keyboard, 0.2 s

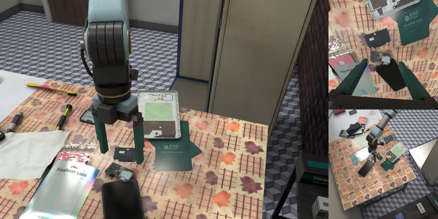R -85 489 442, 4 98 -17, 90 -11 -41, 80. Camera 551, 1 64 77, 100 -2 0

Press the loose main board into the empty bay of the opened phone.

> a2 f5 s1 x5
